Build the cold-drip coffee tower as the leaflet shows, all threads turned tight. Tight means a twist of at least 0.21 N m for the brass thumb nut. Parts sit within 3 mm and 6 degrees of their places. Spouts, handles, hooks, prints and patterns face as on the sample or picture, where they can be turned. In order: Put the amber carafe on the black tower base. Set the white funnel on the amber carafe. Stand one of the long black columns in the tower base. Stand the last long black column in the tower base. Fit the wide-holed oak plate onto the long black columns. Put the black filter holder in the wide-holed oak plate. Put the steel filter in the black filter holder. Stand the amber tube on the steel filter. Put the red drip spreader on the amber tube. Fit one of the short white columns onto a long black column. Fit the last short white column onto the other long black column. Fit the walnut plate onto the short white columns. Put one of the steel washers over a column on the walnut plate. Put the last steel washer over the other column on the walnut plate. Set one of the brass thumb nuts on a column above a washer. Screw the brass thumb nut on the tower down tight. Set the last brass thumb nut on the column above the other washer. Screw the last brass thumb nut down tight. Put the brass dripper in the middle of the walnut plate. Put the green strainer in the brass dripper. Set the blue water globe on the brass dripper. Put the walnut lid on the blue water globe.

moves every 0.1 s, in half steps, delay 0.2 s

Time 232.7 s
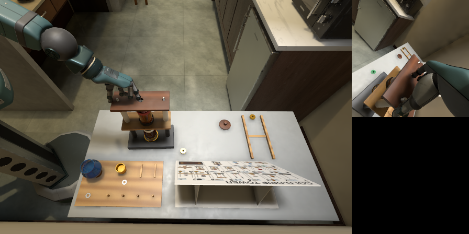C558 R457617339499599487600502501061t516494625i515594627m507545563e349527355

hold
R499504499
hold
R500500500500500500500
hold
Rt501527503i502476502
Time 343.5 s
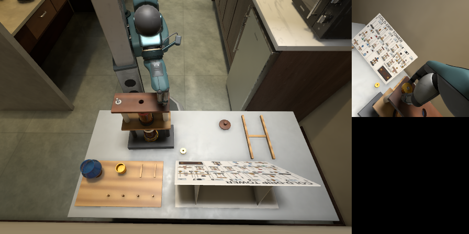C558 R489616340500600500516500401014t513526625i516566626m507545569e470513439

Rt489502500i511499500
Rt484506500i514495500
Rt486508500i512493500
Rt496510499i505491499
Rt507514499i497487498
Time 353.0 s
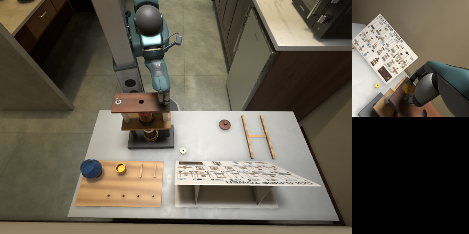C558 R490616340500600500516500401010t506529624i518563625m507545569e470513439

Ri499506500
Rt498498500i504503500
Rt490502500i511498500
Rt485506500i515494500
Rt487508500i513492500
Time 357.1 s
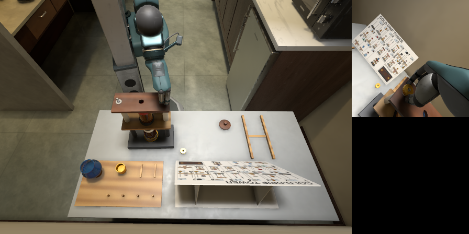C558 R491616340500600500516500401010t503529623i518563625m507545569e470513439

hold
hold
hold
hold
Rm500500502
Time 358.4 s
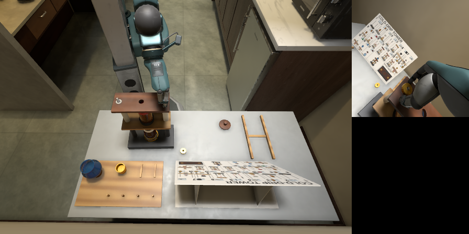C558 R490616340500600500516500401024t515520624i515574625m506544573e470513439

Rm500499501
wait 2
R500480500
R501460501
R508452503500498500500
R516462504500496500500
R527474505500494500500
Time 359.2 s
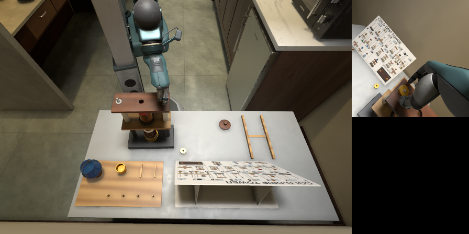C558 R490611340500600500516500401024t515520624i515574625m506543574e470513442

R534486506500492500500
R525494506
hold
R503500500
hold
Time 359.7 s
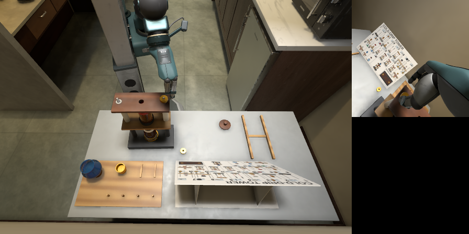C558 R496606341500600500520500402024t515520624i515574625m506543574e470512445

hold
B506500494
B517500482
B531499468
B543498456
B552498447
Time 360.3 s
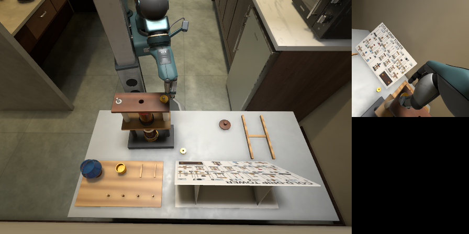C558 R496606341500600500517500402024t515520624i515574625m506543574e472512445

R499500499 B559497441
B564496434
B567496431
B567496433
B564496436
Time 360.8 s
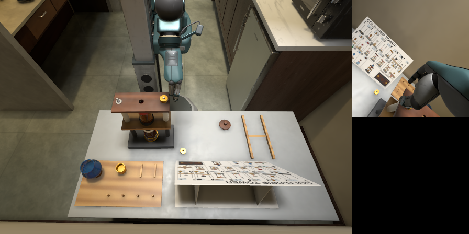C558 R501606338500600500496500400024t515520624i515574625m506543574e497512445

B559497440
B551497449
B541498459
B530499471
R499500501 B517499485
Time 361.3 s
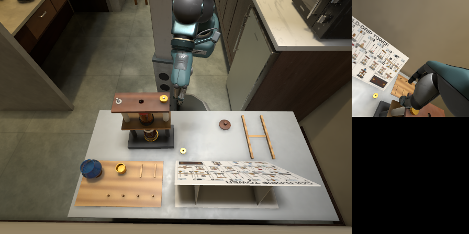C558 R505606334500600500475500403024t515520624i515574625m506543574e526512440

R500500500
hold
hold
hold
hold
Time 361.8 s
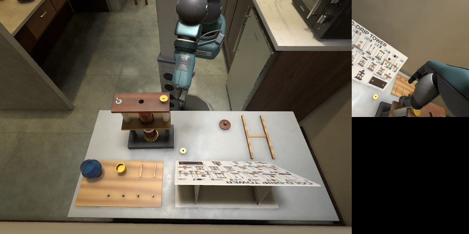C558 R506606334500600500471500404024t515520624i515574625m506543574e534512437

hold
R500522497 B500500500
R504548493500498500500
R507576487
R510594485500496500500
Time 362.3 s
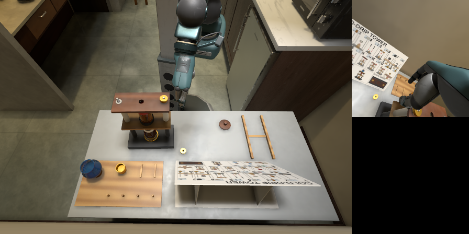C558 R507609333500600500471500404024t515520624i515574625m506543574e533512436

R510606485
R509608483500496500500
R509606483
R509608483
R507608482497498500500
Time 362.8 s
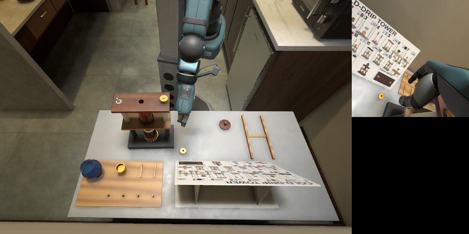C558 R509634329500600501474501403024t515520624i515574625m506543574e529517419

R506606480499498501500
R503606483
R500606483500498500500
R496606482
R493600482
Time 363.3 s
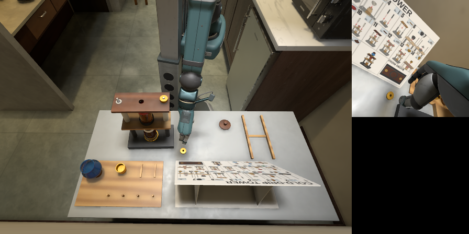C558 R510662325500600500476500403024t515520624i515574625m506543574e524530397

R493580487
R494556491499502499500
R496528496
hold
R499500501
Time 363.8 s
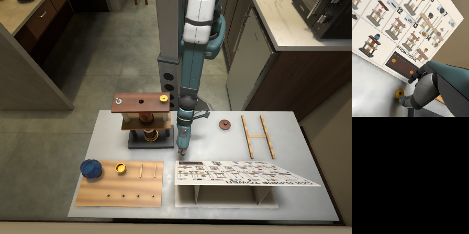C558 R509683321500600500475500403024t515520624i515574625m506543574e520547381

hold
hold
hold
hold
R499518501
R499536501500500500500
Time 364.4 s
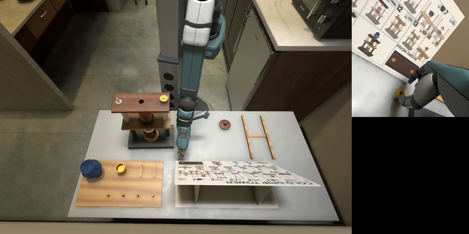C558 R509683321500600500475500403024t515520624i515574625m506543574e520549380

R499546501
R499540501
R500524503
R500508500
hold
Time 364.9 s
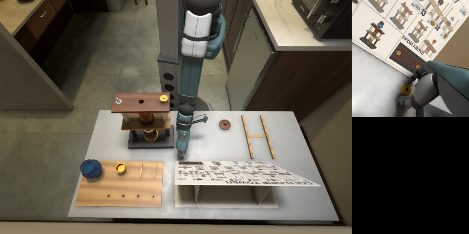C558 R508692321500600500475500403024t515520624i515574625m506543574e519555377

hold
Rt500505500i500495500
hold
hold
Rt500504500i500495500
Rt500503500i500495500
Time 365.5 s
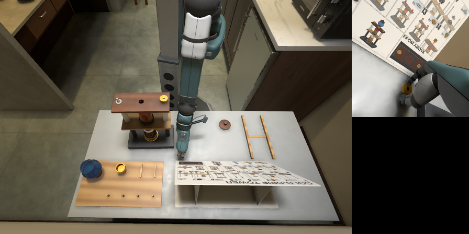C558 R508693321500600500475500403018t515523624i515570625m506543574e518556376

Rt500503500i500495500
Rt500504500i500497500
Rt501506499i501493498
Rt501514496i502486495m500500497
Rt502520494i503479493
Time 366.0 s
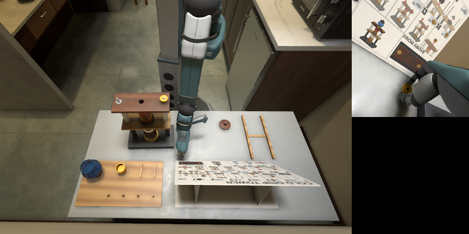C558 R508692321500600500475500403014t515526624i515567626m506543574e518556376

Ri503481494m500500497
Rt502520494m500500497
Ri502481494m500500497
Rm500500497
hold
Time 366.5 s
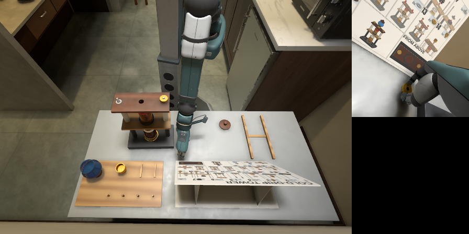C558 R508693321500600500475500403011t515527624i517564625m506543570e518556376

R500496500m500500497
R500482500
R504462499
R510436493500496500500m500500497
R519416487500494500500
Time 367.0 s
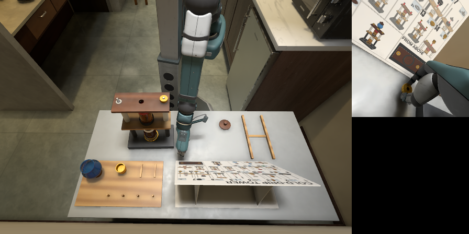C558 R508690321500600500475500403011t515527624i515564625m506543566e519555377

R526400480500494500500
R530394479500492500500m500501499
R531390478500492500500
R534388478500492500500
R534388478501492499500
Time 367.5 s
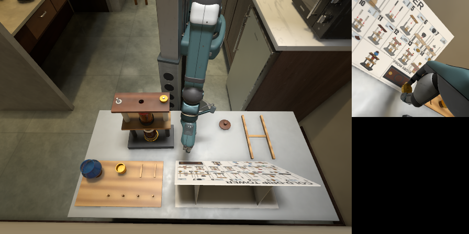C558 R514667317500600500481500402012t515527624i515564625m506544563e524539387

R533388476501494499500
R533390476500494500500
R533390476500492500500
R536390476500492500500
R536390476500492500500
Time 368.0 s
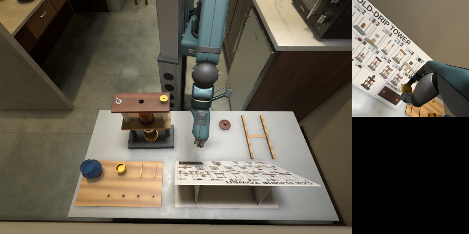C558 R522638311500600500487500401012t515527624i515564625m506544563e530525402

R534392475500494500500
R534396475500494500500
R529416481500494500500
R523440486
R513468493500498500500
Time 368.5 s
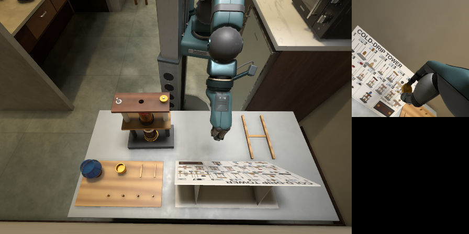C558 R531610305500600500493500400012t515527624i515564625m506544563e534519413

hold
R501500499
hold
hold
B496500501
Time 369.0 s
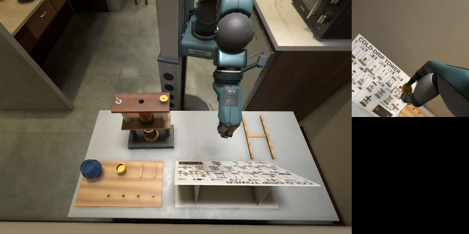C558 R533604304500600500495500400012t515527624i515564625m506544563e535519415

B489500503
B480500506
B471500509
B463500511
B456500513
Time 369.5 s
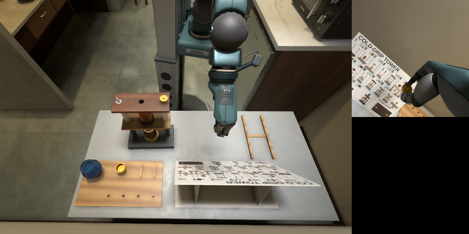C558 R529604305500600500496500400012t515527624i515564625m506544563e531519416

B450499515
B444499517
B439499518
B434499518
B430499520
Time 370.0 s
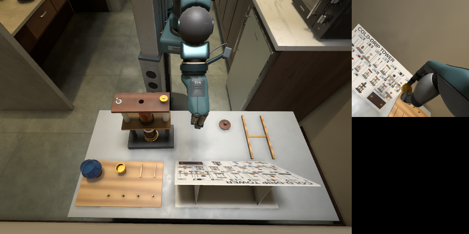C558 R513604312500600500501500400012t515527624i515564625m506544563e510519422

B428499521
B426498522
B426498523
B426498521
R500498500 B428499520
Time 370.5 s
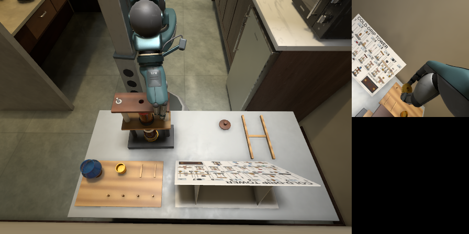C558 R488604320500600500509500400012t515527624i515564625m506544563e477519429

B430499520
B433499520
B437499519
R500500500 B442499517
B449499515
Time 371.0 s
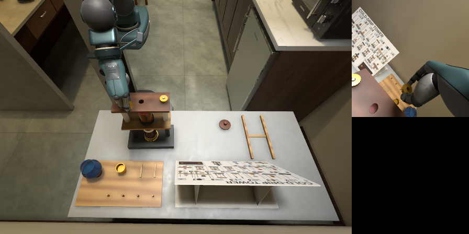C558 R462604325500600500516500401012t515527624i515564625m506544563e443519434

B455499513
B462499511
B470499508
B479500505
B487500502
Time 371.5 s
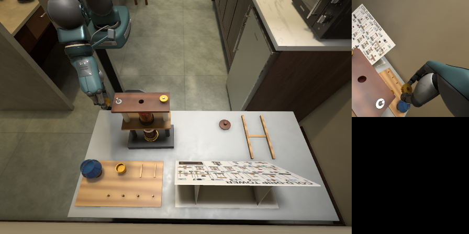C558 R445604328500600500521500402012t515527624i515564625m506544563e419519436

hold
hold
hold
hold
hold
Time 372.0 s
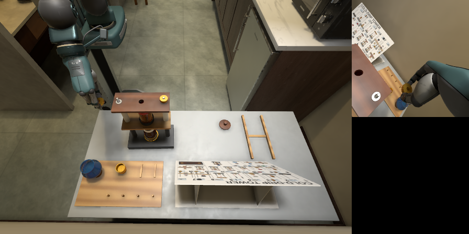C558 R441604328500600500522500402012t515527624i515564625m506544563e413519436

R508500511500498500500
R521500524500494500500
R531498540500492500500
R538498547500490500500
R533500543500492500500
